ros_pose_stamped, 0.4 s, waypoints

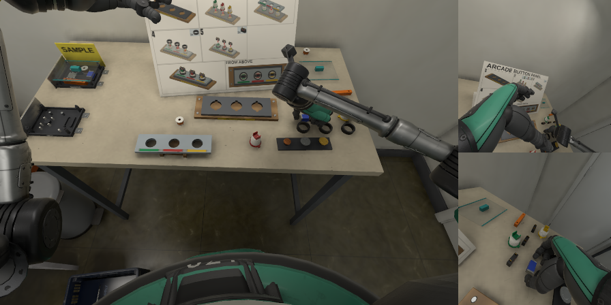R 493 -297 19, 23 -3 -97, -7 -100 1, 23, tips 15 21 124, 15 73 125, 7 43 74, -9 40 66, -21 39 60. L 517 42 337, -20 -91 -36, -98 19 7, 96, tips 15 12 123, 21 -106 124, 4 -106 125, -13 -107 122, -28 -104 102. Base. Camera 106 -10 523, 50 -8 -86, -14 -99 1
right_pose: {position: {x: 0.4933, y: -0.2973, z: 0.0188}, orientation: {x: 0.992, y: -0.035, z: 0.119, w: 0.011}}
right_gripper: {position: 0.0225}
right_thumb: {thumb_x: 0.0147, thumb_y: 0.0207, thumb_z: 0.1241}
right_index: {index_x: 0.0149, index_y: 0.0730, index_z: 0.1250}
right_middle: {middle_x: 0.0065, middle_y: 0.0435, middle_z: 0.0740}
right_ring: {ring_x: -0.0095, ring_y: 0.0403, ring_z: 0.0659}
right_little: {little_x: -0.0212, little_y: 0.0392, little_z: 0.0597}
left_pose: {position: {x: 0.5170, y: 0.0421, z: 0.3370}, orientation: {x: 0.540, y: -0.624, z: 0.338, w: 0.452}}
left_gripper: {position: 0.0960}
left_thumb: {thumb_x: 0.0150, thumb_y: 0.0120, thumb_z: 0.1231}
left_index: {index_x: 0.0211, index_y: -0.1057, index_z: 0.1242}
left_middle: {middle_x: 0.0040, middle_y: -0.1062, middle_z: 0.1253}
left_ring: {ring_x: -0.0126, ring_y: -0.1069, ring_z: 0.1215}
left_little: {little_x: -0.0281, little_y: -0.1044, little_z: 0.1022}
base: {forward: 0.0000, left: 0.0000, turn_left: 0.000}

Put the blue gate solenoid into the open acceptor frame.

right_pose: {position: {x: 0.4931, y: -0.2973, z: 0.0187}, orientation: {x: 0.992, y: -0.035, z: 0.119, w: 0.011}}
right_gripper: {position: 0.0136}
right_thumb: {thumb_x: 0.0147, thumb_y: 0.0257, thumb_z: 0.1241}
right_index: {index_x: 0.0149, index_y: 0.0665, index_z: 0.1250}
right_ring: {ring_x: -0.0095, ring_y: 0.0402, ring_z: 0.0658}
right_little: {little_x: -0.0210, little_y: 0.0392, little_z: 0.0591}
